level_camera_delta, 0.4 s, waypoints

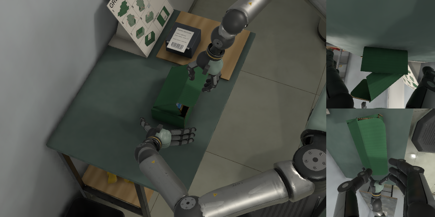R 64 1354 910, -29 95 -6, 88 25 -40, 38, tips 0 -29 145, 23 27 147, 0 27 147, -23 27 147. L -57 1520 817, 31 57 76, -93 2 36, 126, tips 0 101 126, 23 -101 129, 0 -101 129, -23 -101 129. Base. Camera 2371, -4 86 51, 100 5 0

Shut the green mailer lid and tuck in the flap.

R500500499500500500499t500500500i500500500m500500500r500500500 L509507537500500501500t500500500i500501500m500501501r500501500 B500500500
